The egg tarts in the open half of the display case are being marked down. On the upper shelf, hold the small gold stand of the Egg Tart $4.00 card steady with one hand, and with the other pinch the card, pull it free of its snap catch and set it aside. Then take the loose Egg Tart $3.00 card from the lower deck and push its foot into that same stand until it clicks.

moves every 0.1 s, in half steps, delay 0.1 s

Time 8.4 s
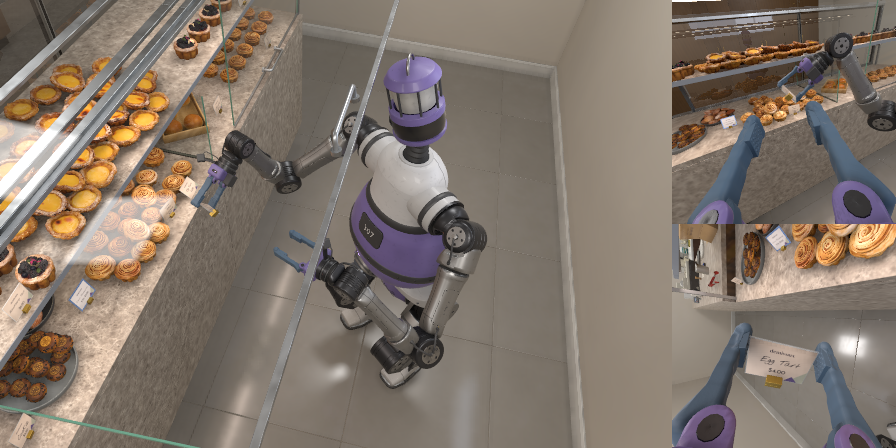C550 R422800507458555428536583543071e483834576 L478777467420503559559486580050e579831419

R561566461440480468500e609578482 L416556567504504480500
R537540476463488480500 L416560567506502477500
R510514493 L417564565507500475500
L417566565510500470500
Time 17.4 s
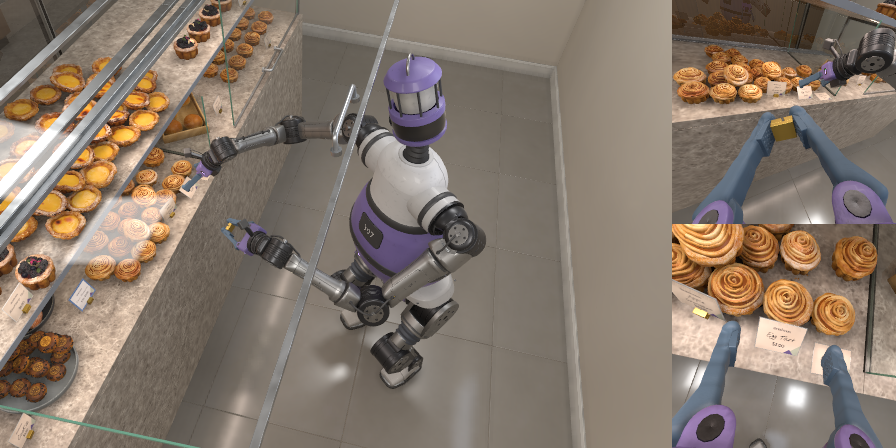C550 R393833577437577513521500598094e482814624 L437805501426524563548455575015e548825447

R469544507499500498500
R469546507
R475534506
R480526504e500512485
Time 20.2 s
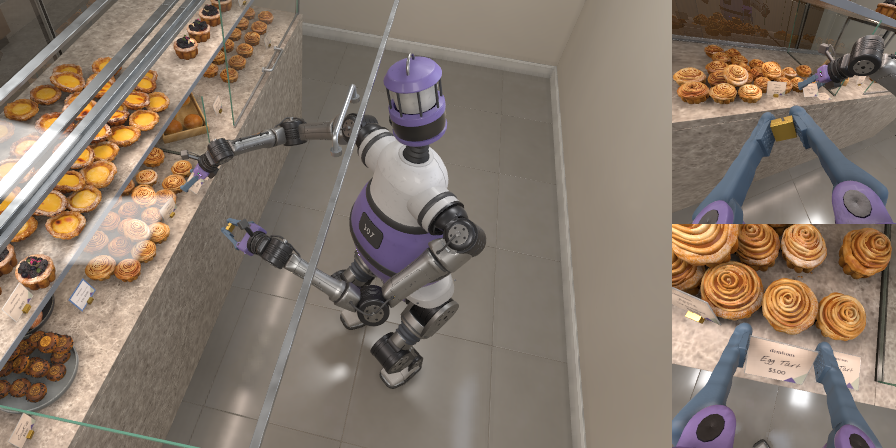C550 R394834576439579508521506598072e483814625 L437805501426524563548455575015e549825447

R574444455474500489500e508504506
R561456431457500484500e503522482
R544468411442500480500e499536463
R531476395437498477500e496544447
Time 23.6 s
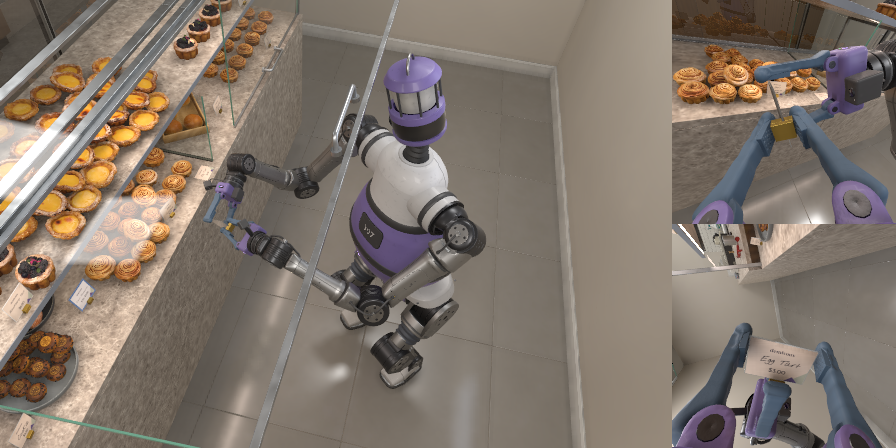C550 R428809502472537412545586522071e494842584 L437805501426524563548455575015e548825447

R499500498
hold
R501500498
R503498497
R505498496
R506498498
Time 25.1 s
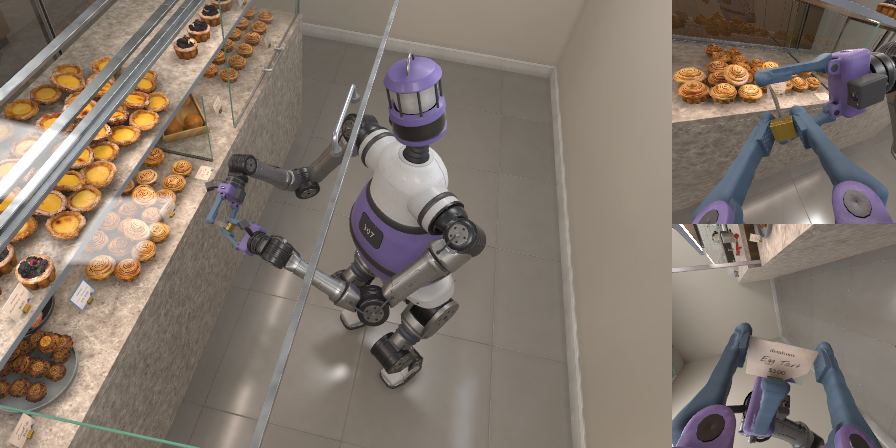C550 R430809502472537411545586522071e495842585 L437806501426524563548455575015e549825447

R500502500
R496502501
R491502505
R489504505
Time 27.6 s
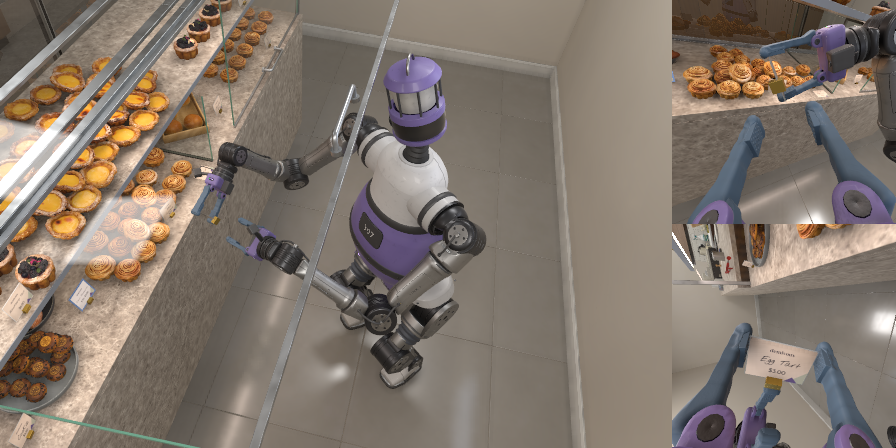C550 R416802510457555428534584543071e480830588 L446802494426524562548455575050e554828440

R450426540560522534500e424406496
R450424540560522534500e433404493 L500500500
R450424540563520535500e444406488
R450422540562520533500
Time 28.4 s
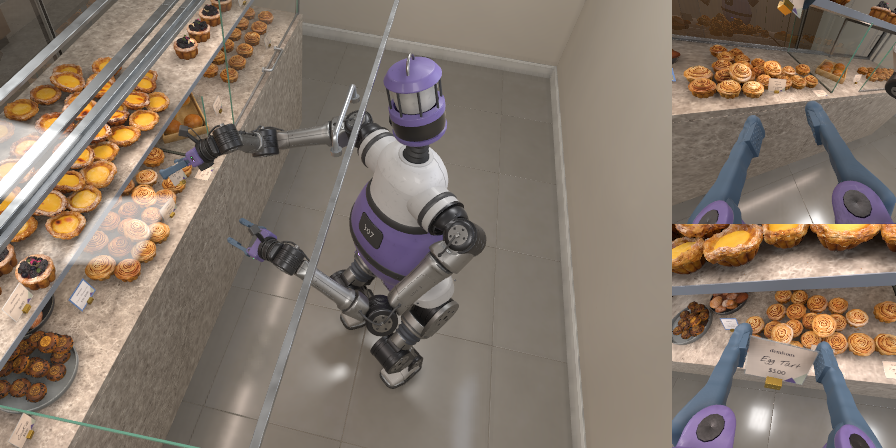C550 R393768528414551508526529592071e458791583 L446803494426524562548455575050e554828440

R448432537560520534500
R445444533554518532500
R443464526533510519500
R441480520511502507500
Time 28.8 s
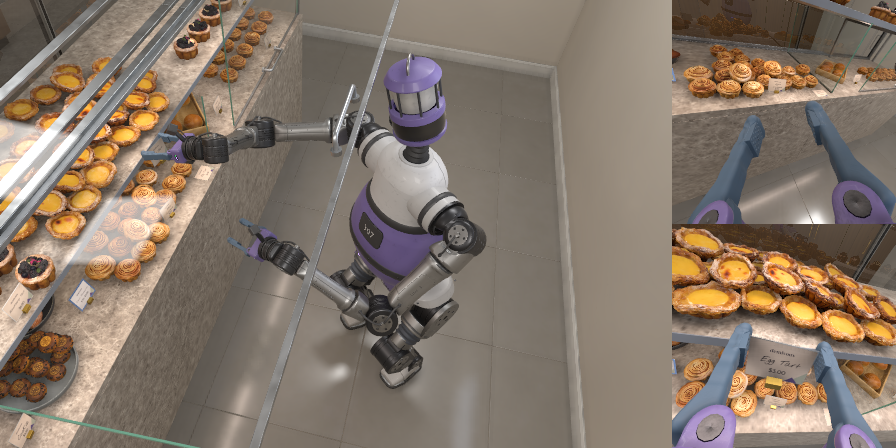C550 R381756535409524534535499594071e457781582 L446803494426524562548455575050e554828440

R438494517
R435504513
R433512512
R436512511
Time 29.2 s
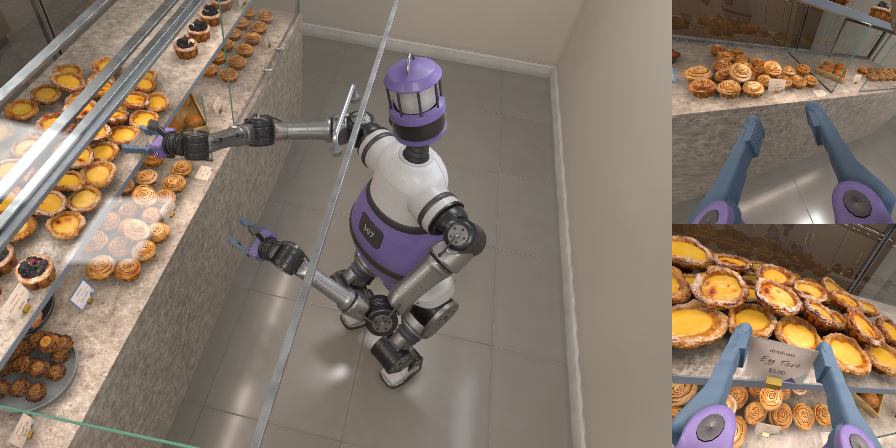C550 R367756539409523535535499594071e456779580 L446803494426524562548455575050e554828440

R462508505
hold
R499502498
hold
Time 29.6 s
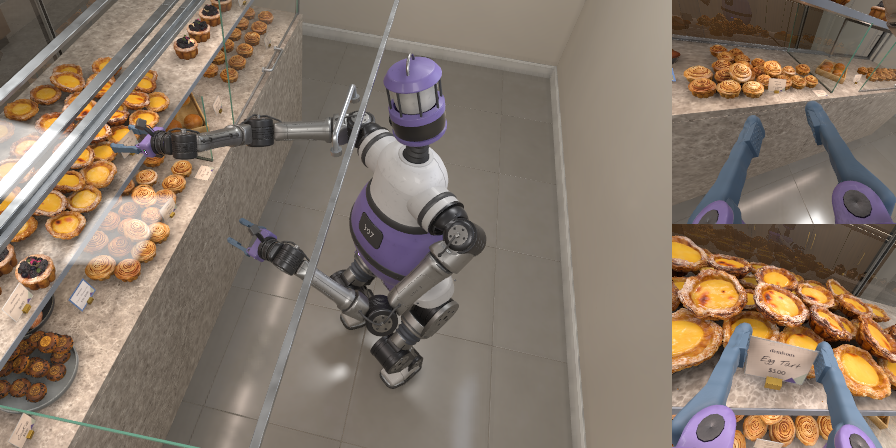C550 R362756540409523534534499594071e456778579 L446803494426524563548455575050e554828440

R500504500
R500508500
R500514500
R501514498
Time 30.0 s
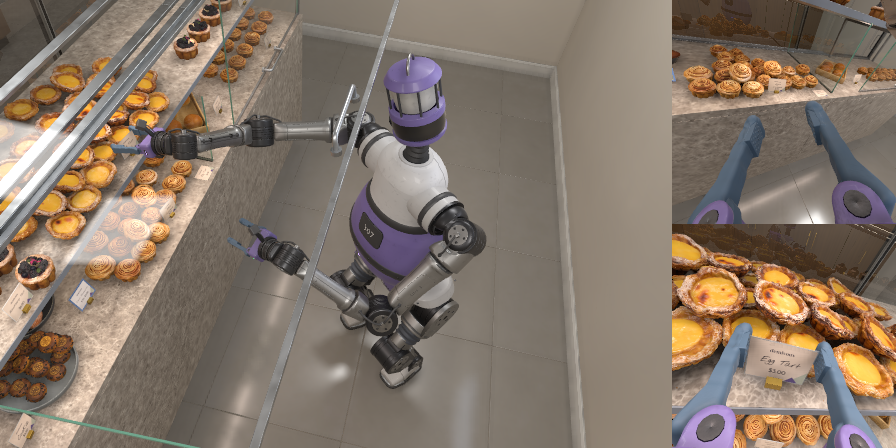C550 R362758540409523534534500594071e456779579 L446803494426524563548455575050e554828440

R501512498
R502512499
R502512499
R500508500
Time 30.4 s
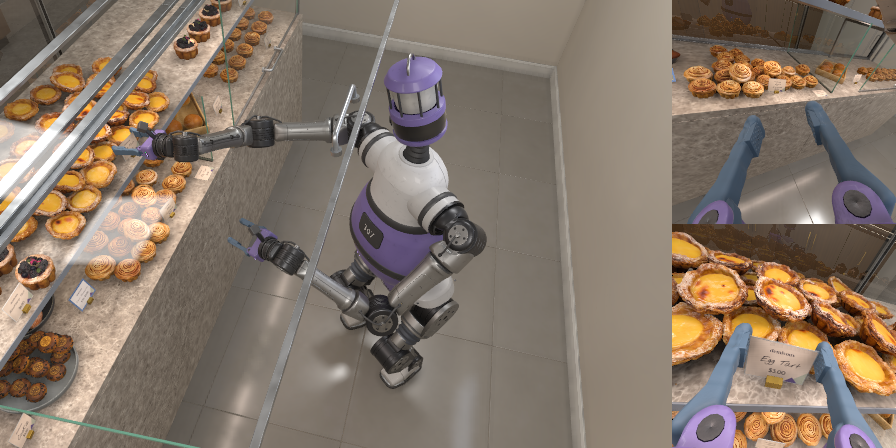C550 R362759540408522533534500594071e456780580 L446802494426524563548455575050e554828440

R498504499
R498502499
hold
R498502501
hold
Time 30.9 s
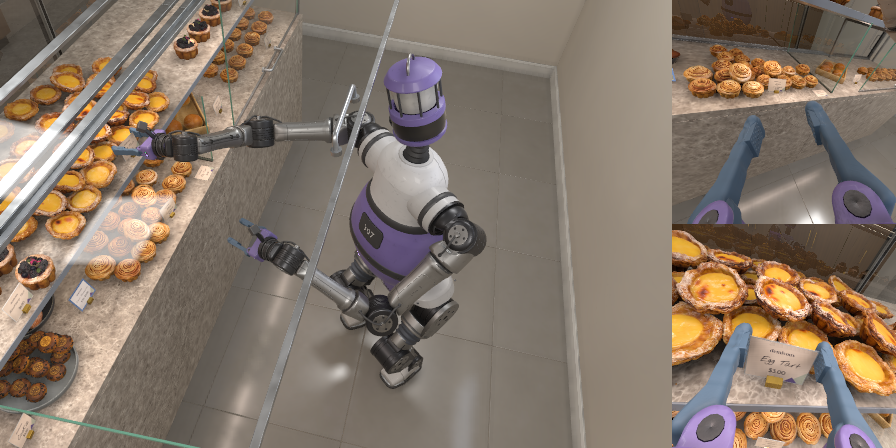C550 R362759540409523533534500594071e456780579 L446803494426524563548455575050e554828440

R498502501500500500516
hold
hold
hold
R506498498
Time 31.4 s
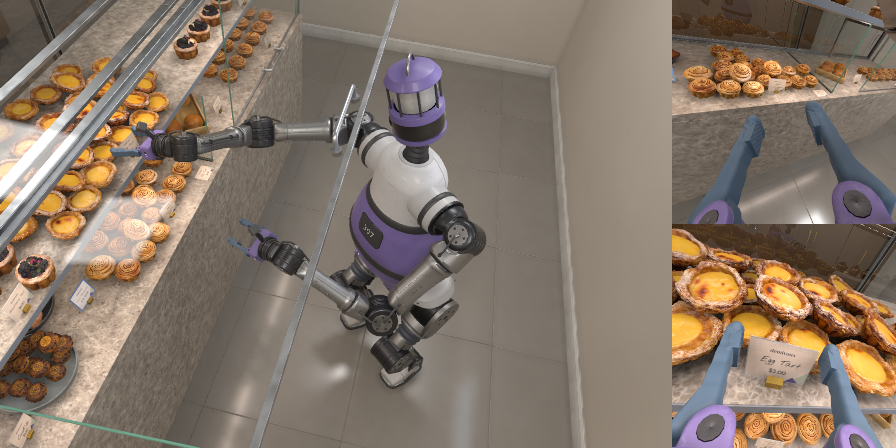C550 R362759540409523533534500594088e456780579 L446803494426524563548455575050e554828440

R526492490
R551488482
R575486473
R590486466
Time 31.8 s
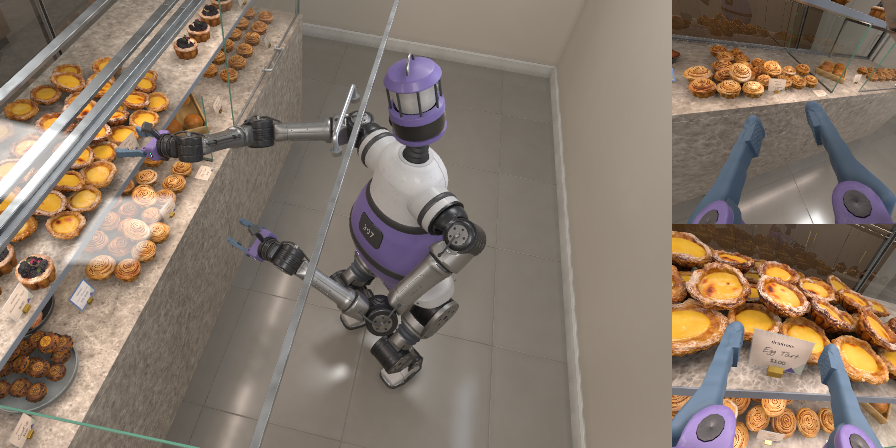C550 R370757537409523533534500594088e457781581 L446803494426524563548455575050e554828440

R597486462
R594486465
R558492478
R519498494
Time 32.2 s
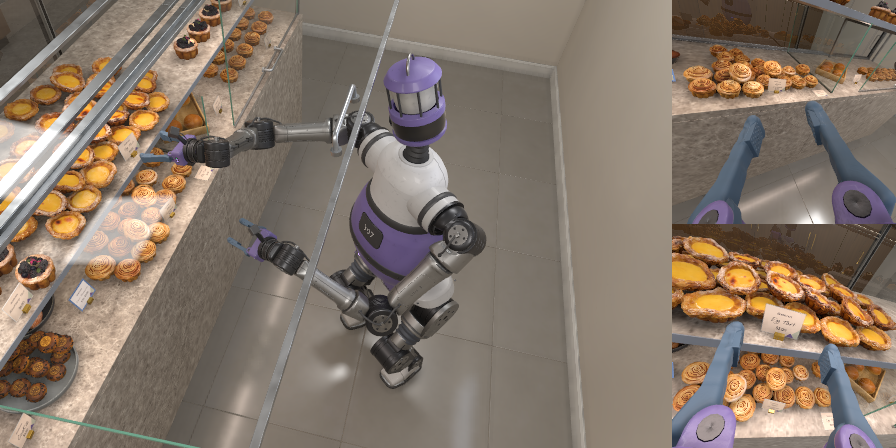C550 R390754530408523533534500594088e457782579 L446803494426524563548455575050e554828440

hold
hold
hold
hold
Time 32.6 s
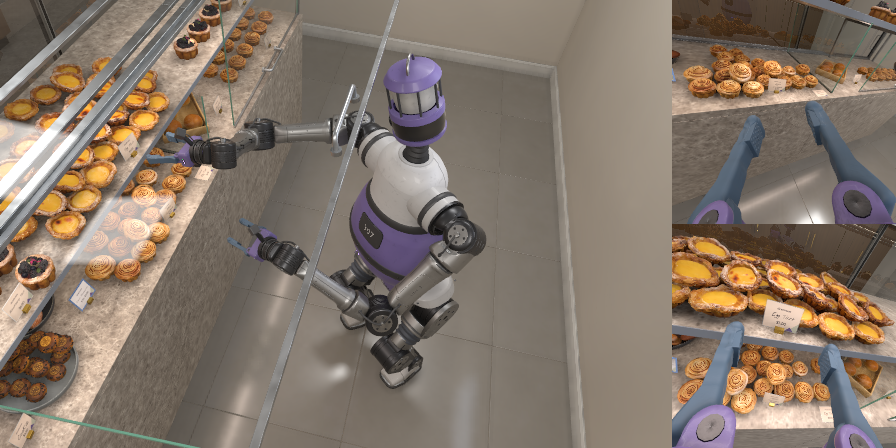C550 R390754530409523533534500594088e457782579 L446803494426524563548455575050e554828440

hold
hold
hold
hold
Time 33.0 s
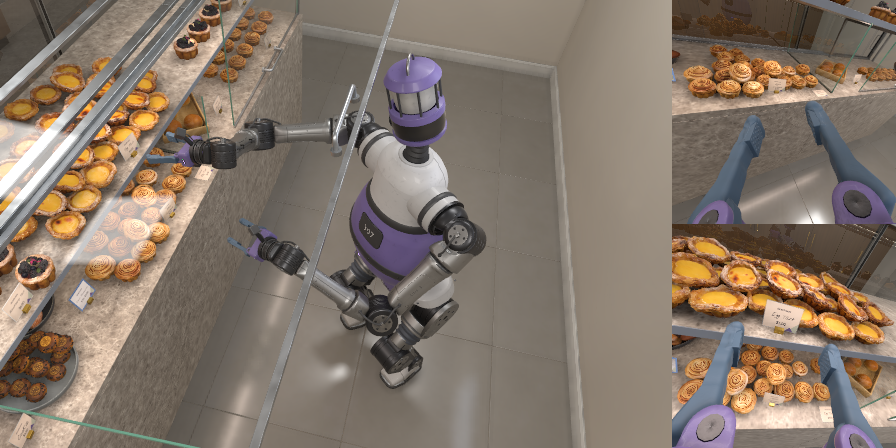C550 R390754530409523533534500594088e457782579 L446803494426524563548455575050e554828440

hold
hold
hold
hold
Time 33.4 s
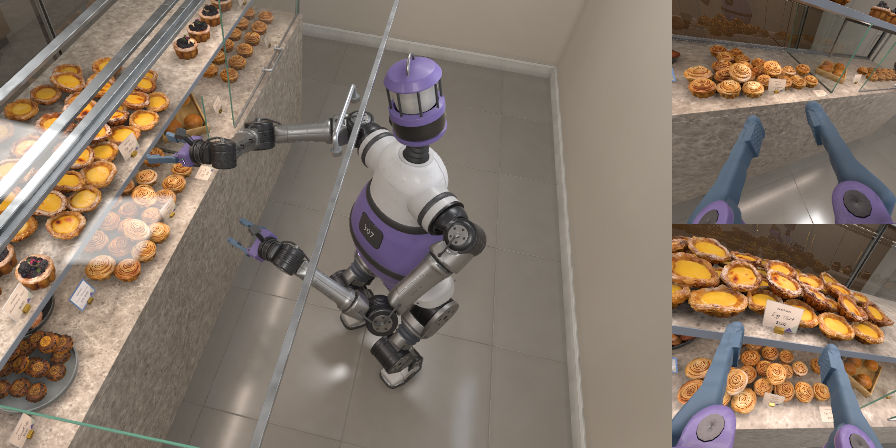C550 R390754530409523533534500594088e457782579 L446803494426524563548455575050e554828440

done
